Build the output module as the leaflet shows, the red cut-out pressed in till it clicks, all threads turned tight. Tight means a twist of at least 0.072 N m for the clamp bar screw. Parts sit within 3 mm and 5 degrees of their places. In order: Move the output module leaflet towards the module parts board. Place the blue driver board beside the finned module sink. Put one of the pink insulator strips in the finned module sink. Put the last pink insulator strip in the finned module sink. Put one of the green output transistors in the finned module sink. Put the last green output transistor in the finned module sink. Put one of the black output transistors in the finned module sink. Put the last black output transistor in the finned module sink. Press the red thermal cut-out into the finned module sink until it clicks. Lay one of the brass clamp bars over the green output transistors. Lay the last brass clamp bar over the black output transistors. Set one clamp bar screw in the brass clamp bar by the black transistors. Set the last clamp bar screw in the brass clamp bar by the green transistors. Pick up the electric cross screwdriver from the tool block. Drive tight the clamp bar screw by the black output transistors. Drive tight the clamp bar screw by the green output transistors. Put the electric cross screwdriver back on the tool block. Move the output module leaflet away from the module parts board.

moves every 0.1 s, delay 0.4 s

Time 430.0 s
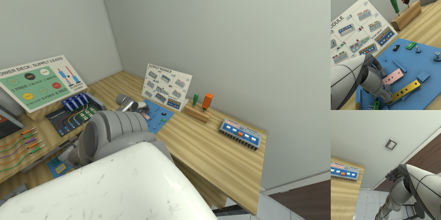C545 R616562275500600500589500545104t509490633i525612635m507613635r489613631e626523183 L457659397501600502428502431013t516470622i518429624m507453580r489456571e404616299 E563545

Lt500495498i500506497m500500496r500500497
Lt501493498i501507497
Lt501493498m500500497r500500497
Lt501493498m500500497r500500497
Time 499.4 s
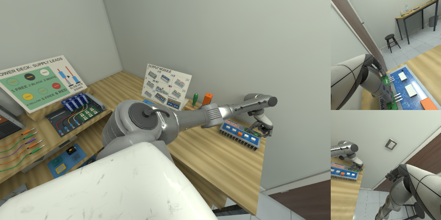C545 R615562274500600500589500545104t509490633i525612635m507613635r489613631e625522183 L641649345493599485419503558017t516472622i518427624m507452568r489453560e547593334 E563545

Lt500503500i500498500
Lt499505500i500497500
Lt499505500
L498499500t499505500
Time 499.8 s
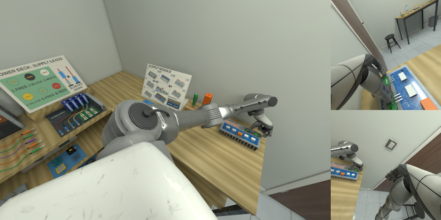C545 R615562274500600500589500545104t509490633i525612635m507613635r489613631e625522183 L641649345493599485419503558018t516472622i518426624m507452568r489453560e547593334 E563545

L498499500t499505501
hold
hold
hold
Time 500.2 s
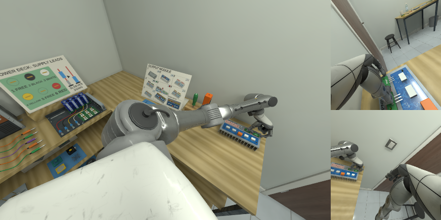C545 R615562274500600500589500545104t509490633i525612635m507613635r489613631e625522183 L641649345493599485419503558022t516475622i518423624m507452568r489453560e547593334 E563545

hold
L497493500
L497483500t499504501
L488478497499499499500t500500499m500501503r500501503
L471481492500498499500t500497500i499500500m500501506r500502506
L457486488501497499500m500500506r500503507
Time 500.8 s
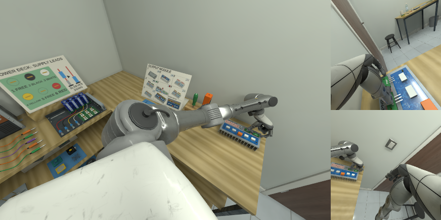C545 R615562274500600500589500545104t509490633i525612635m507613635r489613631e625522183 L641649345493599485418503558024t515477622i518423624m507452568r489453560e547593334 E563545

L450492486501497500500t500498500m500500507r500502507
L446497487500497500500m500500506r500501505
L445499488500496500500
L445500493500496500500m500500502e453529498
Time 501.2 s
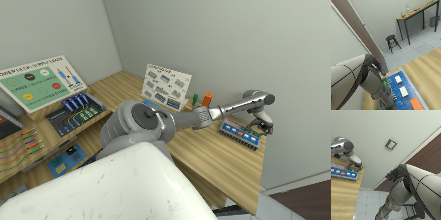C545 R615562274500600500589500545104t509490633i525612635m507613635r489613631e625522183 L633642343494599486417503556024t515477622i517423624m507453572r489455564e538601337 E563545

L445500499500497500500m500500501r500500501
L445500506500497500500
L446500512500497501500
L447500516501496501500
